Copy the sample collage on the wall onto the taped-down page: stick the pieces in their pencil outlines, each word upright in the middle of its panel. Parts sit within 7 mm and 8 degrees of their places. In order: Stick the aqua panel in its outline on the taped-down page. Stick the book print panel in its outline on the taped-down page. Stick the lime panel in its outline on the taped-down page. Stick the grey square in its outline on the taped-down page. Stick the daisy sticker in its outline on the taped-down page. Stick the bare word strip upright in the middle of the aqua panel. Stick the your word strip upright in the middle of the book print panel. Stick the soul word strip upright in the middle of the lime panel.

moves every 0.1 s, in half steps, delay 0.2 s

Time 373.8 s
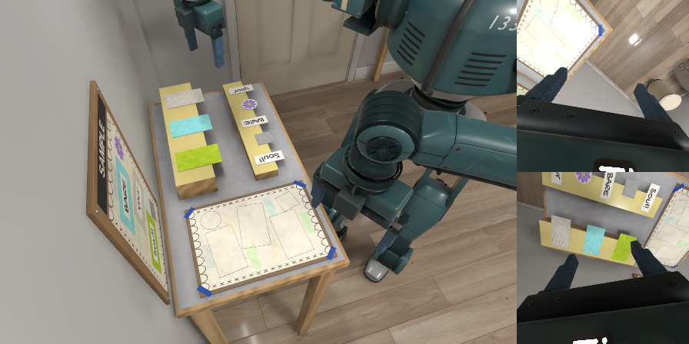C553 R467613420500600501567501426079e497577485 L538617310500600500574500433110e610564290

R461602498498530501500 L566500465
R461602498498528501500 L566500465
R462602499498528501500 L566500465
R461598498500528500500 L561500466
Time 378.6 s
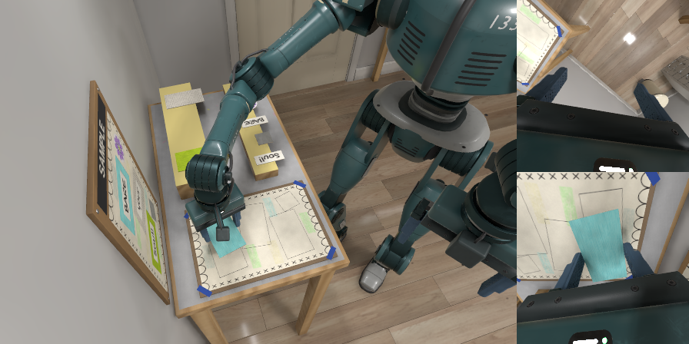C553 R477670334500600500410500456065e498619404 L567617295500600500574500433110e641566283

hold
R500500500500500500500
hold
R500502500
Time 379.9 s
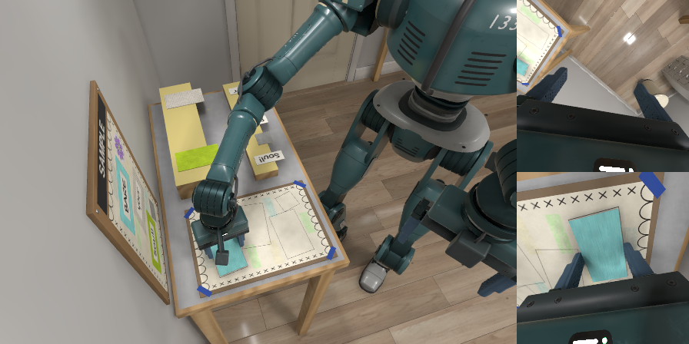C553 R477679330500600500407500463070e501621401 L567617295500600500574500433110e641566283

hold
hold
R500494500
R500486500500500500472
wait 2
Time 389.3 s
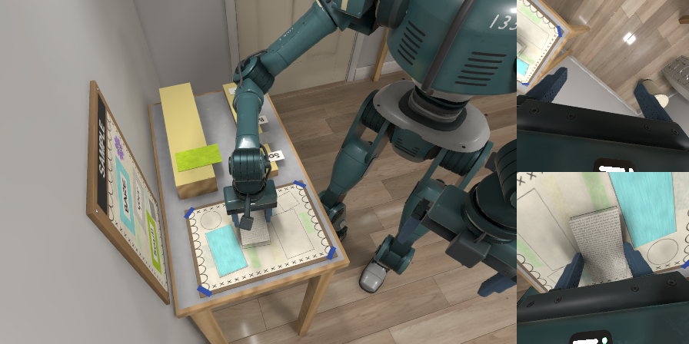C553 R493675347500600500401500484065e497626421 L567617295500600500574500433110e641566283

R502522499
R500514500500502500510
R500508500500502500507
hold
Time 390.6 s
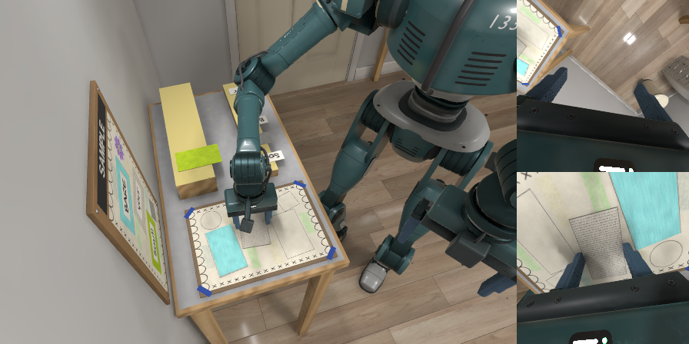C553 R493678346499600500401499485054e497627421 L567617295500600500574500433110e641566283

hold
R501502502
R501512502
R500522500
R500516500
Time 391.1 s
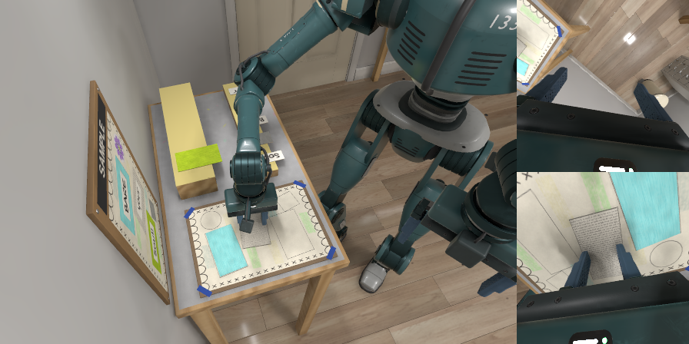C553 R493678346499600500401499485043e497627421 L567617295500600500574500433110e641566283

hold
R500514500
hold
R500512500
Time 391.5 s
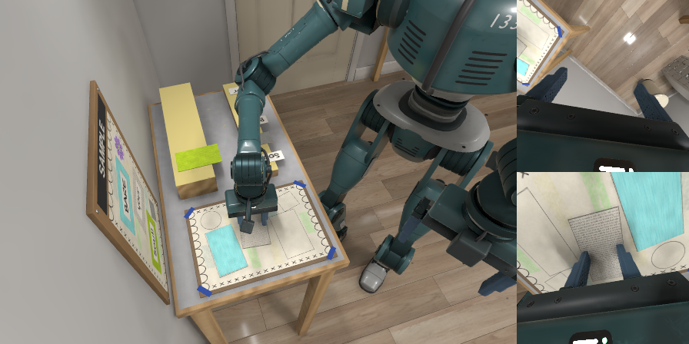C553 R493679347499600500401499485043e497627421 L568617295500600500574500433110e641566283

R499500498
R500484500499496498535
R495468503499486498500
R490458511500474500500
R483454519500460500500
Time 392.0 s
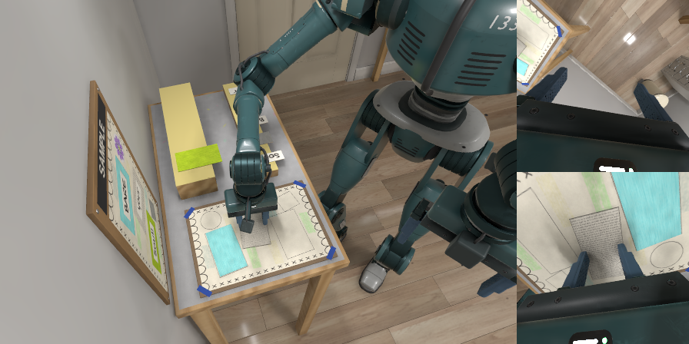C553 R493676347500600500402500480057e496626421 L567617295500600500574500433110e641566283

R477450528500452500500
R470450536500450500500e477474532
R467454538500448500500
R465462542500448500500
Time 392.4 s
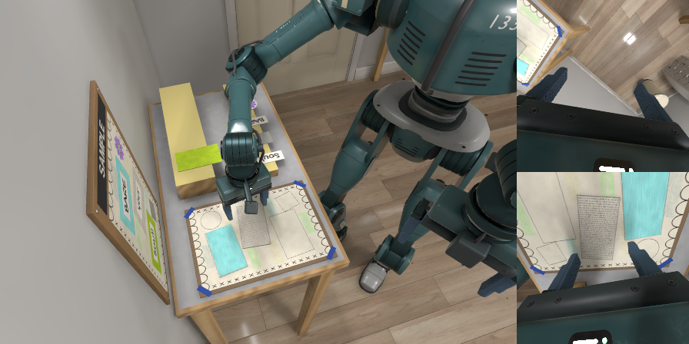C553 R488665353500600500414500449078e491620427 L567617295500600500574500433110e641566283

R460468547500448500500
R460478550500448500500
R456484552500448500500
R456490552500448500500
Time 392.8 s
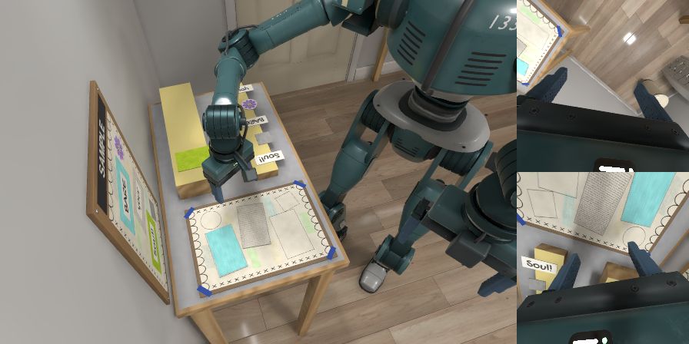C553 R480658363500600500441500420078e487613436 L567617295500600500574500433110e641566283

R455494553500448500500
R456498552500448500500
R456500552501448502500
R455502553501448502500
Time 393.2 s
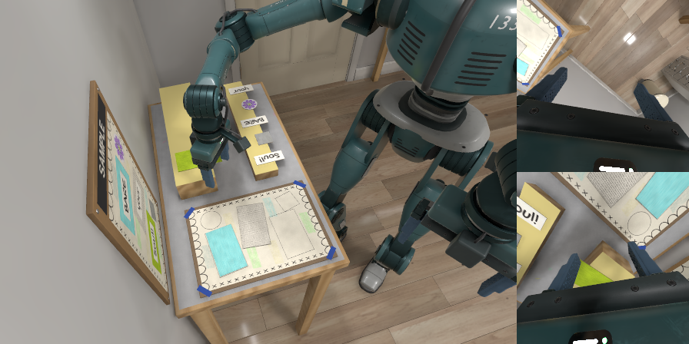C553 R470656374500600500476500403078e485608447 L567617295500600500574500433110e641566283

R456504552500448500500
R460508547500454500500
R469510537500462500500
R479512527500472500500
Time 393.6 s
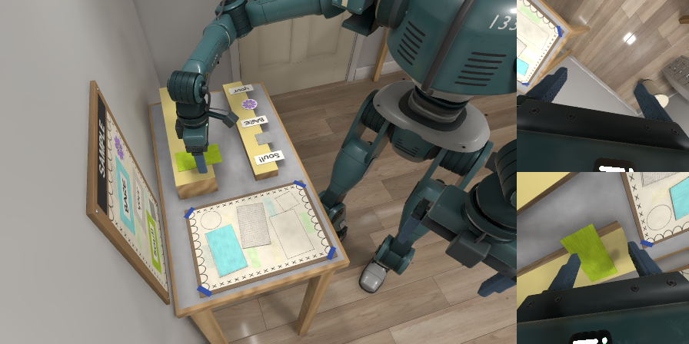C553 R461657385500600500513500401078e485603455 L567617295500600500574500433110e641566283

R485510518500482500500
R493506509500490500500
hold
R500500500
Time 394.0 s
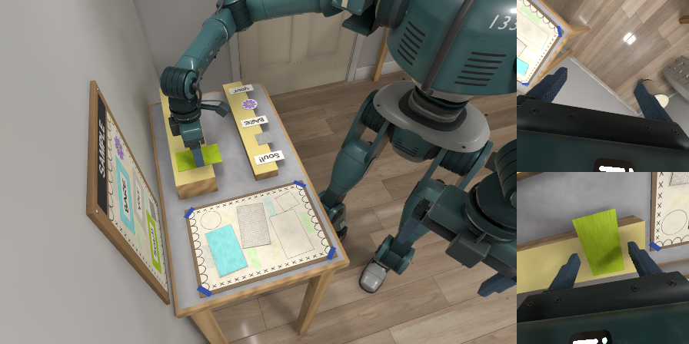C553 R458659389500600500528500404078e486602458 L567617295500600500574500433110e641566283

hold
R500502500
R499514498
R499526498500502500500
R500526500
R500520500
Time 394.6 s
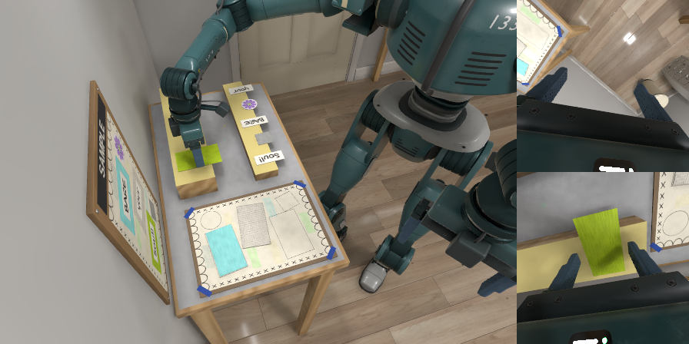C553 R458661389500600500528500404078e486603458 L567617295500600500574500433110e641566283

R500510500
R500506500500500500477
hold
hold
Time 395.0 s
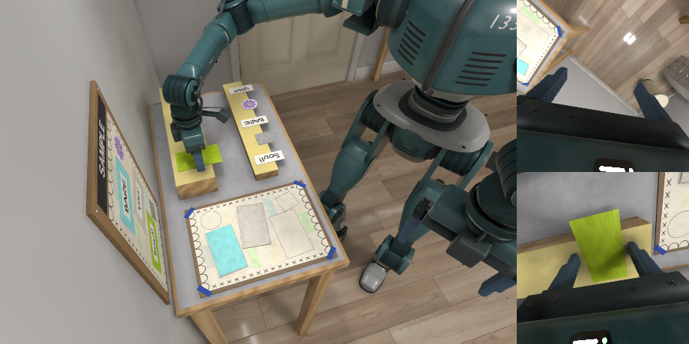C553 R458664389500600500527500404078e486604458 L568617295500600500574500433110e641566283

hold
hold
hold
hold
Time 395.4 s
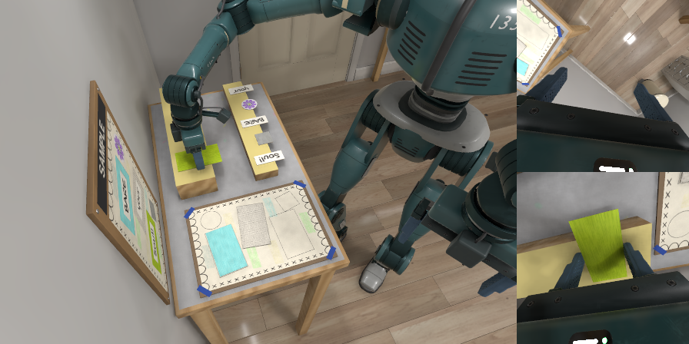C553 R458664389500600500527500404065e486604458 L568617295500600500574500433110e641566283

hold
R502490499500506500500
R506476494500516500500
R521464480500528500500
R542464465499536498500
R564474448500546500500
R579488437500552500500
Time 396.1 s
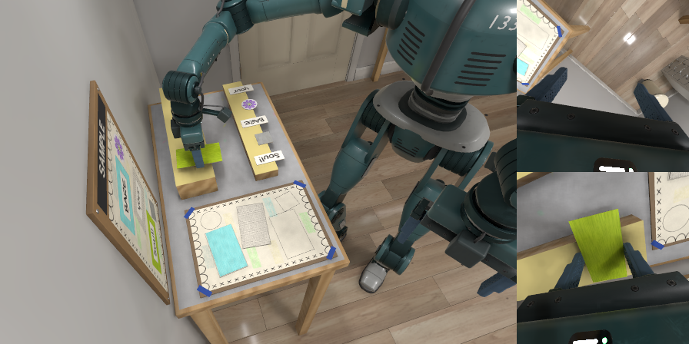C553 R461659386500600500513500401065e486604456 L567617295500600500574500433110e641566283

R586498430500556500500
R588502429499556498500
R588508429499556498500
R586514430500556500500e518546424
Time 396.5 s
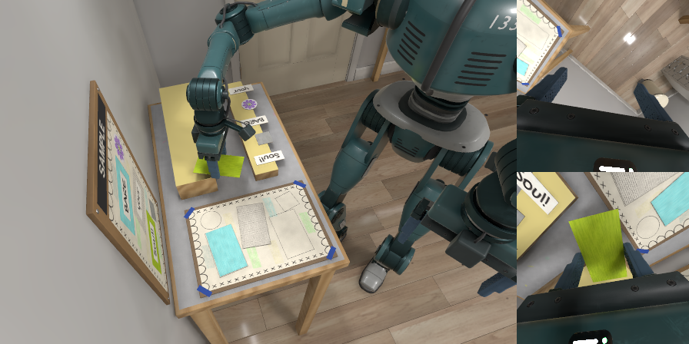C553 R478656372499600500474500404065e486610444 L567617295500600500574500433110e641566283

R581524433500556500500
R579536434499558498500
R576546436499558498500
R575552439500556500500
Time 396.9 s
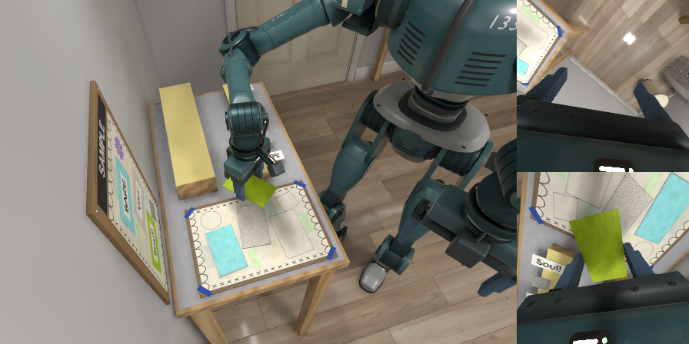C553 R496661357500600500437500423065e491620428 L567617295500600500574500433110e641566283

R566550447500550500500
R555544456500542500500
R538532470499530498500
R525520480497520499500
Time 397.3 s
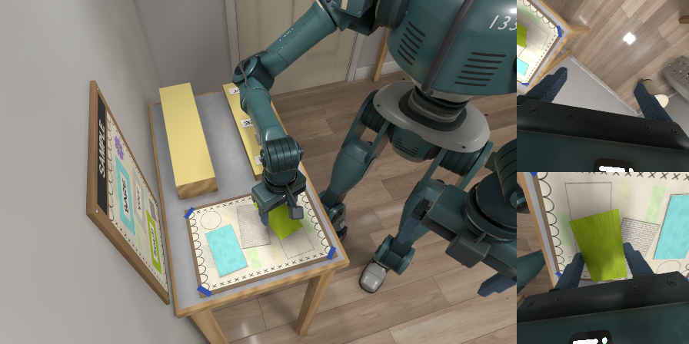C553 R511671345500600500412500453065e499628416 L567617295500600500574500433110e641566283

R513510490
R505504497500502500500
hold
hold
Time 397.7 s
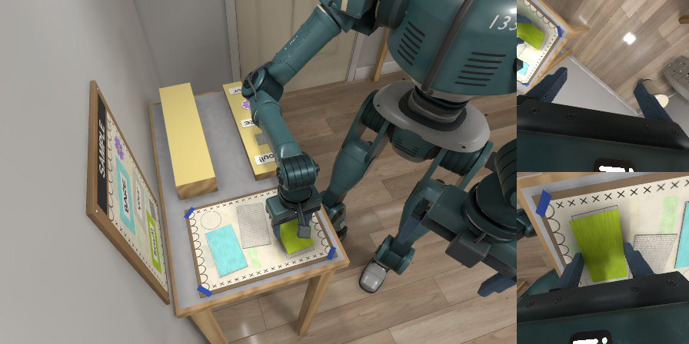C553 R516675341500600499406500465065e502630414 L567617295500600500574500433110e641566283

hold
hold
hold
R498498501
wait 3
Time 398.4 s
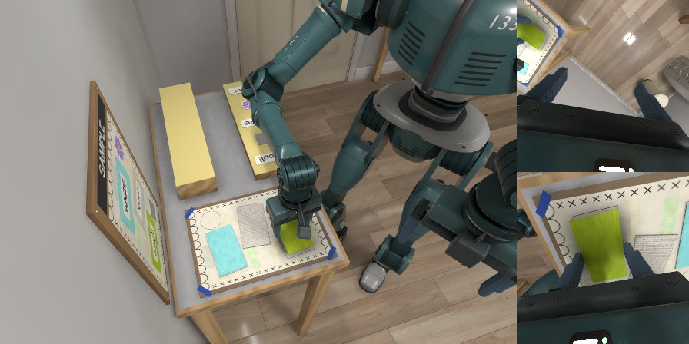C553 R516675341500600500406500465065e502630414 L567617295500600500574500433110e641566283

R502512499500502500500
R501524497500504500500
R501524497
R501516497500500500510
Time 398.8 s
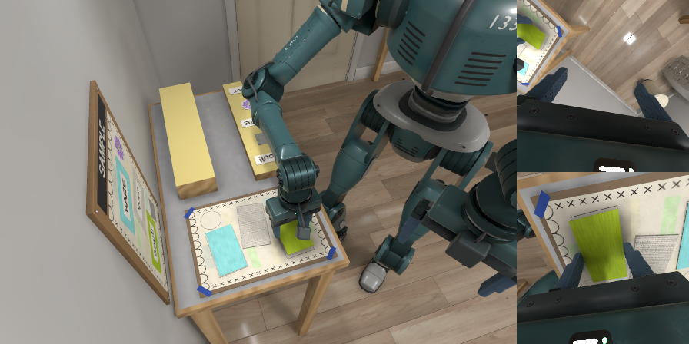C553 R516678341500600500406500466065e502631414 L567617295500600500574500433110e641566283

R502508499500500500507
hold
hold
hold
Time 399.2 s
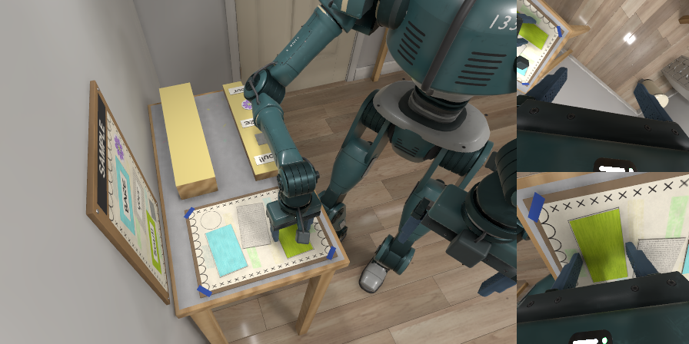C553 R516680340500600500406500466072e503631414 L567617295500600500574500433110e641566283

hold
R500494500
R500488500500500500472e502502499
R500488500
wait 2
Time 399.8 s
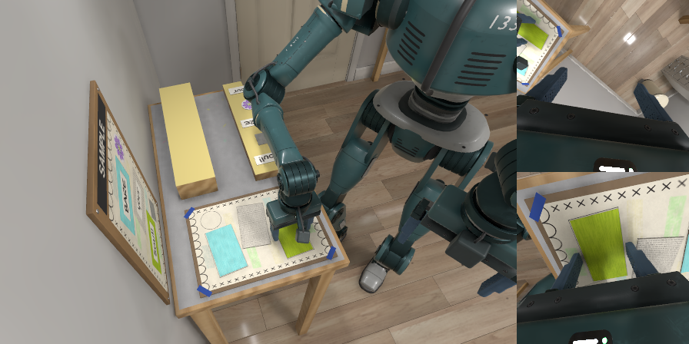C553 R516678340500600500406500466066e503631413 L567617295500600500574500433110e641566283

hold
hold
R498502501
R500512500
